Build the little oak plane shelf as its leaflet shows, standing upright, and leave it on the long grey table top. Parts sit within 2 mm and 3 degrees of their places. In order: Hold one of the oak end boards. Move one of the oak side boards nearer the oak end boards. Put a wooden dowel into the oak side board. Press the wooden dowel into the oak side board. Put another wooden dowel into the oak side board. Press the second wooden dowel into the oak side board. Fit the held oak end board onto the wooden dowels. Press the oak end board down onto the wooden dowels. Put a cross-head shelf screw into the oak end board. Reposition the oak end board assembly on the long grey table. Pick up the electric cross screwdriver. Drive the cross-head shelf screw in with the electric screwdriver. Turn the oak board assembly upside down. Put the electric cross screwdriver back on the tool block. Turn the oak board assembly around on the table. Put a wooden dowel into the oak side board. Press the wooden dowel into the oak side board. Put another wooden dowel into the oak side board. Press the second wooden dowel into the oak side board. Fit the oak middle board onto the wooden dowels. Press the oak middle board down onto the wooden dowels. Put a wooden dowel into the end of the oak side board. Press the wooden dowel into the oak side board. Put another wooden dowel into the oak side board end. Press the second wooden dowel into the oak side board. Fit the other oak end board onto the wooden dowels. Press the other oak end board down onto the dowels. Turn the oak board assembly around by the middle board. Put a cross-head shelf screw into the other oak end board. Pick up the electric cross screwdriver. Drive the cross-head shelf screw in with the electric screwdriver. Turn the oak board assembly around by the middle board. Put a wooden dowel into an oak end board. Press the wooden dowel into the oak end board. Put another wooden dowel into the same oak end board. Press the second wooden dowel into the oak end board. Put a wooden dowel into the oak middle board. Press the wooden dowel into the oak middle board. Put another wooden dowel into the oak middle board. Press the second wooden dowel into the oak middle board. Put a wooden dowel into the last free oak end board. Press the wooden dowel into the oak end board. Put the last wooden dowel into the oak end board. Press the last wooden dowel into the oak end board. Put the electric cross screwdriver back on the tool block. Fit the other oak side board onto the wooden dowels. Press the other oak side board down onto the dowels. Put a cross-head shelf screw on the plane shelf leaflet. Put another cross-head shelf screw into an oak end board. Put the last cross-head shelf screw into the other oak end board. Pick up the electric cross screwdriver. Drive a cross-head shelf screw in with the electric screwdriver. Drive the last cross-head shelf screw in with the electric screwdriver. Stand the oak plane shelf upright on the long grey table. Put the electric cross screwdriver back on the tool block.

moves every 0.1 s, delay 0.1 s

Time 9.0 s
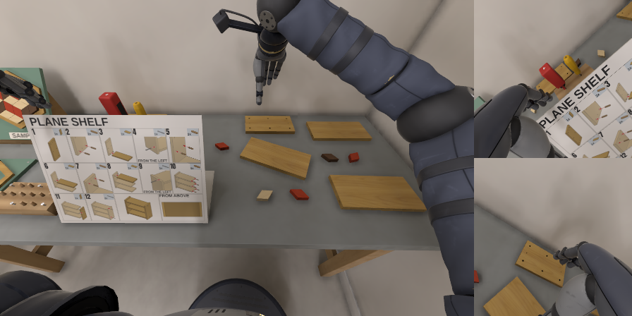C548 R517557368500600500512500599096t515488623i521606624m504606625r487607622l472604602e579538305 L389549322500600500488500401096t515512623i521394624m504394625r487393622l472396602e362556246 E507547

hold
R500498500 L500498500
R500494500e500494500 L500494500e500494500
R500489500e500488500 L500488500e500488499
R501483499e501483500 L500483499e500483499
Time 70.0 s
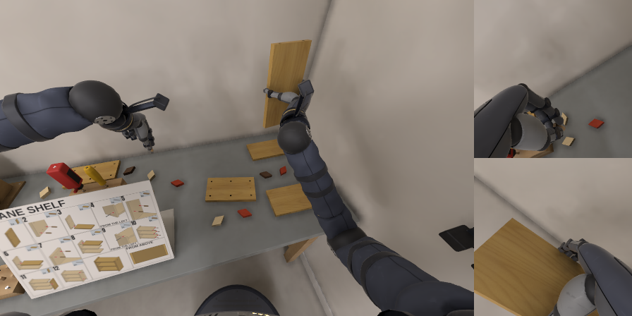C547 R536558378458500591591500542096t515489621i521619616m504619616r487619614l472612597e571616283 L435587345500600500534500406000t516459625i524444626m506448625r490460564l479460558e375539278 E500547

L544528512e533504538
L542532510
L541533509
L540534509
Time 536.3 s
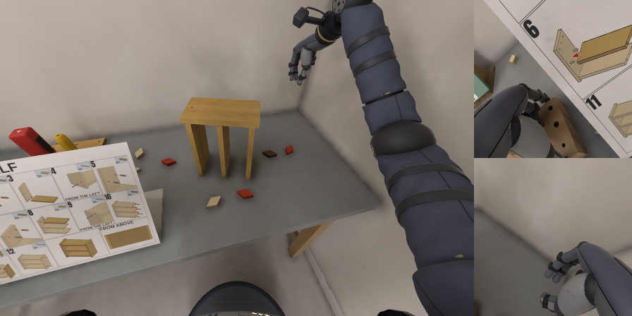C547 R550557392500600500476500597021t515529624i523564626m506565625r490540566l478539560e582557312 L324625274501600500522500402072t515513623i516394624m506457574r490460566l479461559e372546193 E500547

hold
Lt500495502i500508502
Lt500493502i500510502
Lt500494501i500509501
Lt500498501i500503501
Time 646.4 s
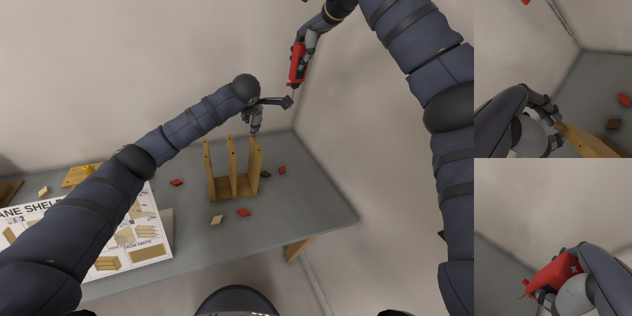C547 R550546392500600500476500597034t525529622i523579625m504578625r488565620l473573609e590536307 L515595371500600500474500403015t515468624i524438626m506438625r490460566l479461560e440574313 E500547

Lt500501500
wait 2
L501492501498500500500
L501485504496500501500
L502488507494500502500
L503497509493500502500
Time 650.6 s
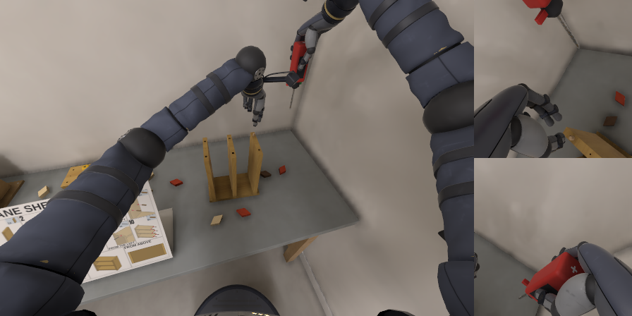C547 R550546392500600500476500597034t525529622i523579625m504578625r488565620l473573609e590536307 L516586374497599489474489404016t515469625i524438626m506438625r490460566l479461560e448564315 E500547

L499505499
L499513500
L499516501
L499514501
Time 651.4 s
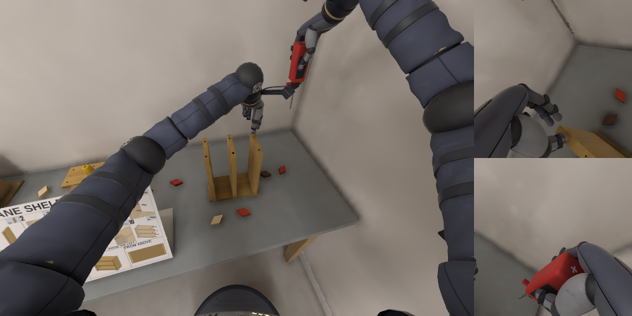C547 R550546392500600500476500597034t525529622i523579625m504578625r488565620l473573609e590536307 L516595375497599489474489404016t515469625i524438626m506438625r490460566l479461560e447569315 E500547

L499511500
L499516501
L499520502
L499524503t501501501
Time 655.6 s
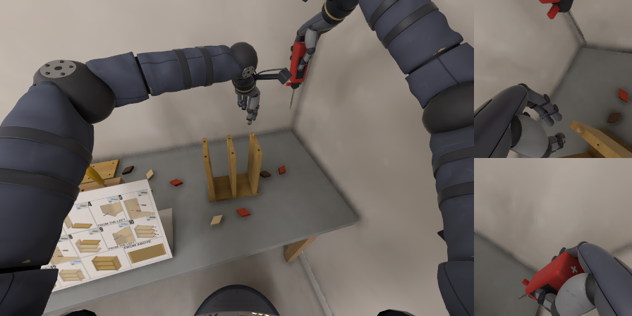C547 R549546392499600500476500597034t525529622i523579625m504578625r488565620l473573609e590536307 L509583374497599490473490404016t515469624i524438626m506438625r490460566l479461560e436532313 E500547

L446493490502502499500e447494485
L446493489502503499500e447498482
L448494489502503500500e450501480
L448493489502503500500e453502477
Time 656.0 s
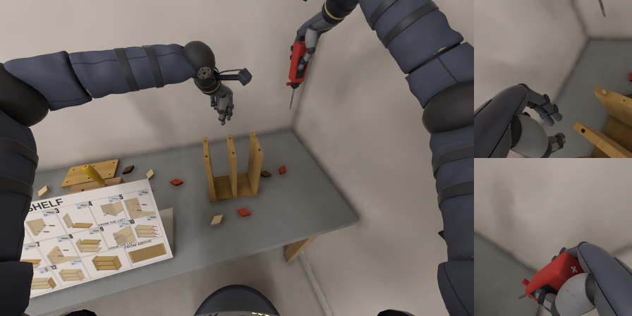C547 R550546392500600500476500597034t525529622i523579625m504578625r488565620l473573609e590536307 L486581369498600494469494405016t515469624i524438626m506438625r490460566l479461560e414530307 E500547

L447493489501503499500e455504474
L446494489501502499500e457506471
L446494489502502500500e460507469
L447495489502502500500e464507468
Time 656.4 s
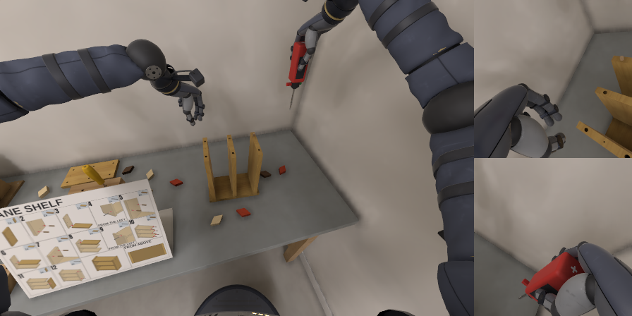C547 R550546392500600500476500597034t525529622i523579625m504578625r488565620l473573609e590536307 L463578365499600497466497406016t515469624i524438626m506438625r490460566l479461560e393531296 E500547

L448497488501502500500
L448500486501501500500
L448502485
L448505485
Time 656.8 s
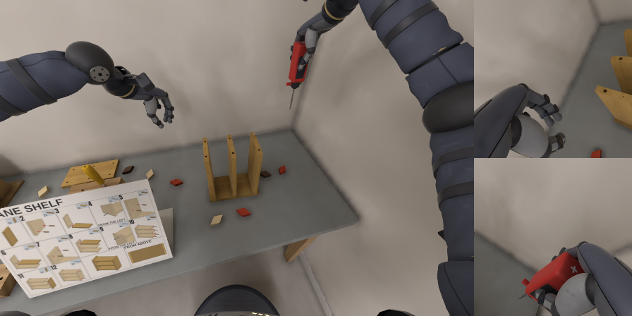C547 R550546392500600500476500597034t525529622i523579625m504578625r488565620l473573609e590536307 L439577360500600500464500407016t515469624i524438626m506438625r490460566l479461560e377536281 E500547

L448507484500499500500
L449507483
L449507483500498500500e485510465
L449508483e488509467
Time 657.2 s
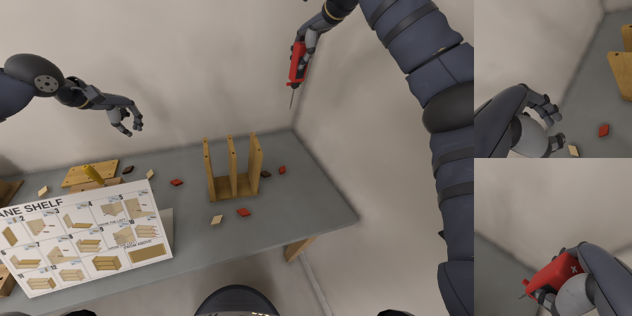C547 R550546392500600500476500597034t525529622i523579625m504578625r488565620l473573609e590536307 L417580353500600501465500406016t515469624i524438626m506438625r490460566l479461560e367543264 E500547

L449507483500499500500
L449508483499499500500
L449508483499498500500
L449508483
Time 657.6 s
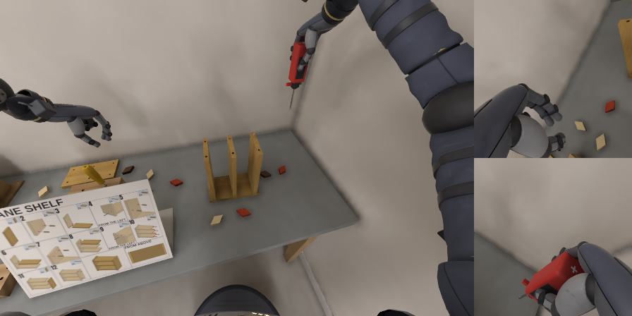C547 R550546392500600500476500597034t525529622i523579625m504578625r488565620l473573609e590536307 L394584345500600500467500406016t515469624i524438626m506438625r490460566l479461560e362548249 E500547

L449507483500498501500
L449507484
L449508483500499500500
L449508483500498500500
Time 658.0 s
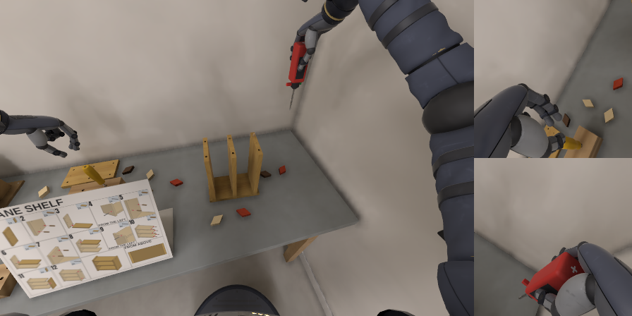C547 R550546392500600500476500597034t525529622i523579625m504578625r488565620l473573609e590536307 L371588338500600500469500405016t515469624i524438626m506438625r490460566l479461560e361551239 E500547

L449508483
L449508483500499500500
L449507483500498500500
L450507484
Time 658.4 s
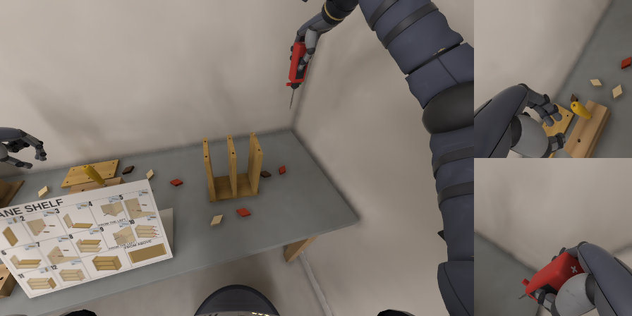C547 R550546392500600500476500597034t525529622i523579625m504578625r488565620l473573609e590536307 L348591331500600500471500404016t515469624i524438626m506438625r490460566l479461560e361553234 E500547

L450509482500498501500
L452512479500497501500
L456516475500495500500
Re500500500 L462522470500493500500e500507492
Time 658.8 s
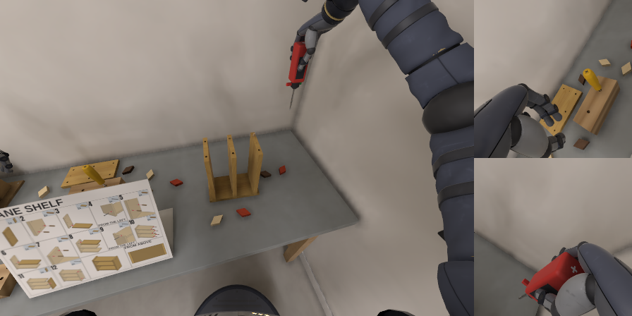C547 R550546392500600500476500597034t525529622i523579625m504578625r488565620l473573609e590536307 L327596322500600500475500403016t515469624i524438626m506438625r490460566l479461560e361553234 E500547

L469527466500491501500
L476530463500489501500
L481533460500489500500
L484533460500488500500
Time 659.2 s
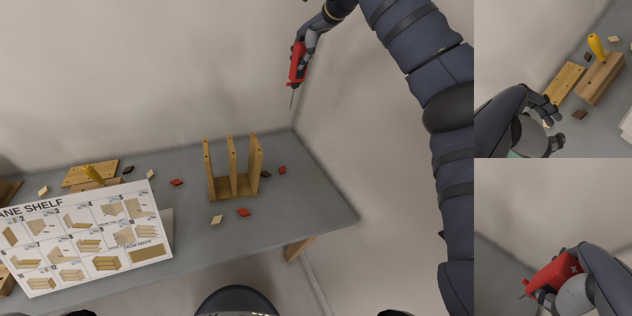C547 R550546392500600500476500597034t525529622i523579625m504578625r488565620l473573609e590536307 L314608307500600500490500401016t515469624i524438626m506438625r490460566l479461560e361556227 E500547

L485533461500488500500
L485534461500488500500
L485534461500488500500
L485534460500488500500
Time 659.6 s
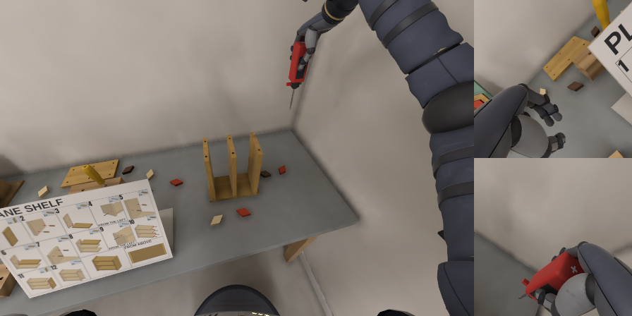C547 R550546392500600500476500597034t525529622i523579625m504578625r488565620l473573609e590536307 L307624289500600500508500400016t515469624i524438626m506438625r490460566l479461560e363559215 E500547

L484534460500488501500
L484534460500488501500
L485532463500489500500
L487527468500490500500
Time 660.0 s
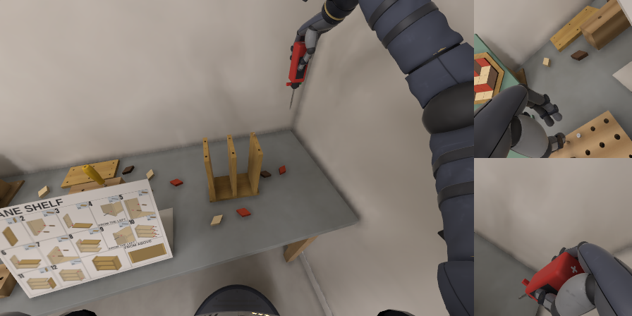C547 R550546392500600500476500597034t525529622i523579625m504578625r488565620l473573609e590536307 L300639272500600500526500403016t515469624i524438626m506438625r490460566l479461560e366564208 E500547

L491520476500493500500
L496510488500497500500
L499502497500499501500
hold
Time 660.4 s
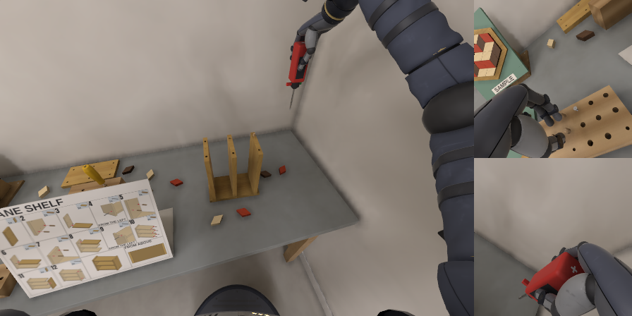C547 R550546392500600500476500597034t525529622i523579625m504578625r488565620l473573609e591536307 L297646264500600500534500406016t515469624i524438626m506438625r490460566l479461560e367569207 E500547

hold
hold
hold
L500500501
hold
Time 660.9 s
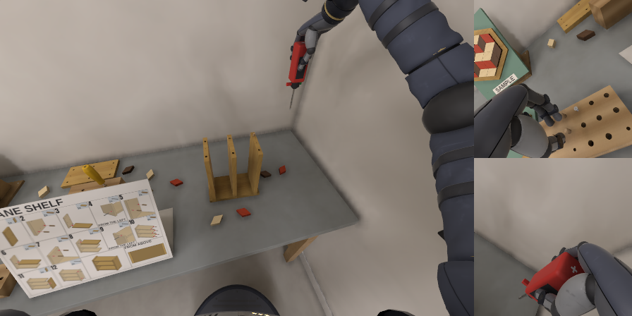C547 R550546392500600500476500597034t525529622i523579625m504578625r488565620l473573609e590536307 L297646264499600500534500406016t515469624i524438626m506438625r490460566l479461560e367568206 E500547

hold
hold
L501508499
L501516498
L500517498e503515504
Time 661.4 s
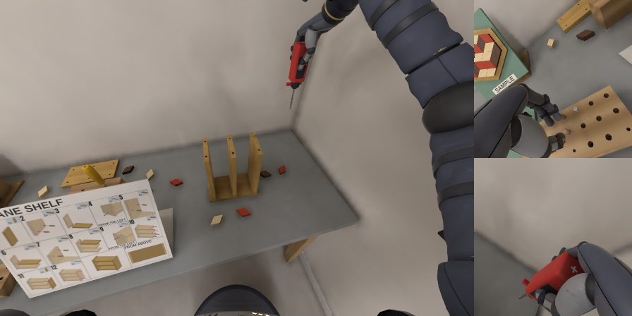C547 R550546392500600500476500597034t525529622i523579625m504578625r488565620l473573609e590536307 L297647264499600500534500406016t515469624i524438626m506438625r490460566l479461560e367569207 E500547

L500513499e503514503
L500508499
hold
hold
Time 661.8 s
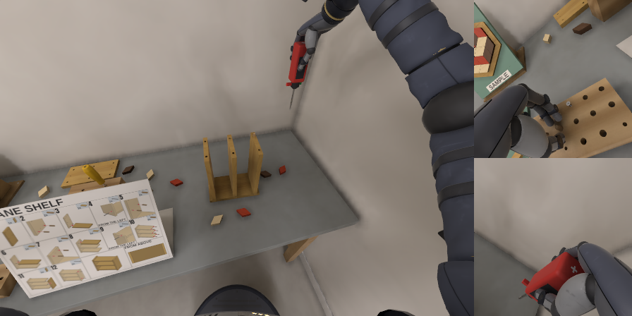C547 R550546392500600500476500597034t525529622i523579625m504578625r488565620l473573609e591536307 L297653264500600500534500406016t515469624i524438626m506438625r490460566l479461560e368574208 E500547

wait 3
L500500499
hold
L500500499
hold
hold
Lt500497500i500505500m500504500
Lt500496500i500506500m500505500
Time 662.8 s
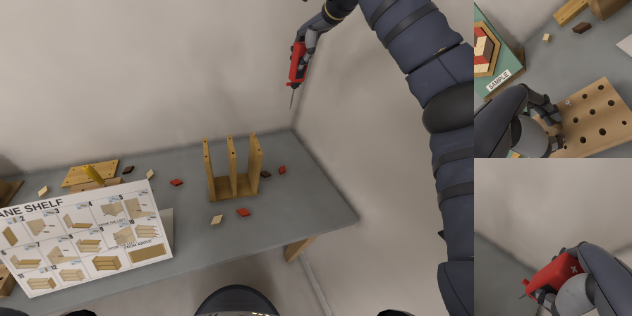C547 R550546392500600500476500597034t525529622i523579625m504578625r488565620l473573609e590536307 L297653263499600500534500406016t515469624i524438626m506438625r490460566l479461560e368575208 E500547

Lt500496500i500506500m500505500
Lt499496500i500506500m500505500
Lt499496500i500506500m500505500
Lt500496500m500505500
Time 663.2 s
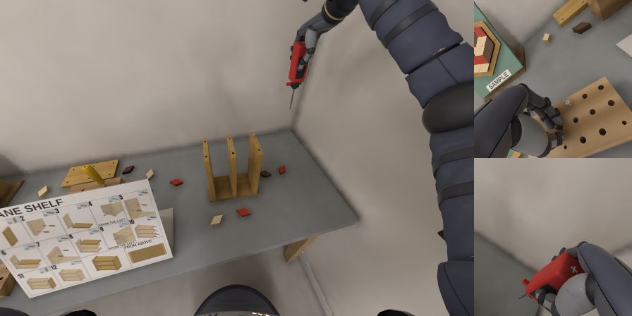C547 R550546392500600500476500597034t525529622i523579625m504578625r488565620l473573609e590536307 L297653264499600500534500406005t515464624i524445626m506443625r490460566l479461560e368575208 E500547

Lt500496500i499503499m500504500
Lt500498499i499503499m500501499
Lr500499499l500500499
Lr500499498l500500498
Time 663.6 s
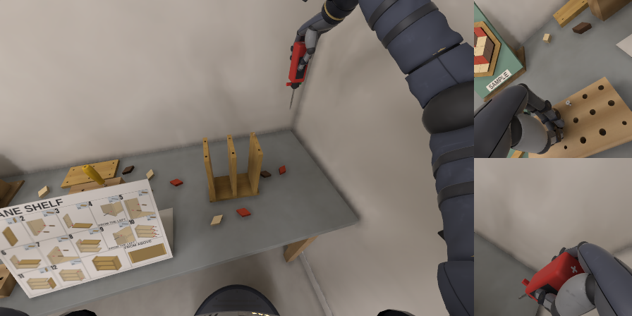C547 R550546392500600500476500597034t525529622i523579625m504578625r488565620l473573609e590536307 L297653264499600500534500406000t515462625i524448626m506447626r490460566l479461560e368575208 E500547

hold
hold
hold
hold
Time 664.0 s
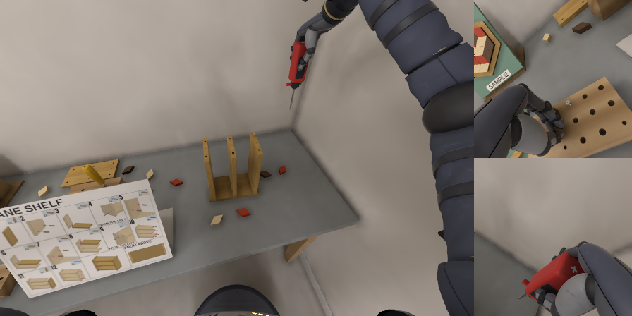C547 R550546392500600500476500597034t525529622i523579625m504578625r488565620l473573609e590536307 L297653264499600500534500406000t515462624i524449626m506447625r490459564l479461558e368575208 E500547

hold
hold
hold
hold
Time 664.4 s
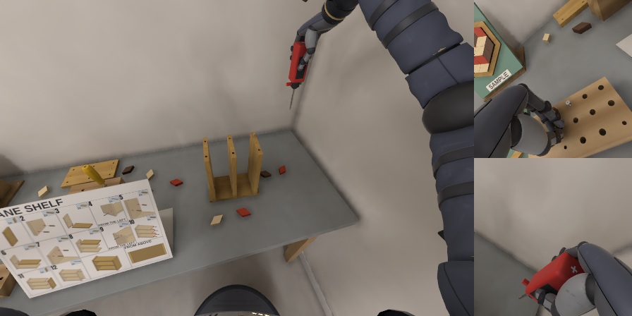C547 R550546392500600500476500597034t525529622i523579625m504578625r488565620l473573609e590536307 L297653264499600500534500406000t515462624i524449626m506447625r490459564l479461558e368575208 E500547

hold
hold
hold
hold
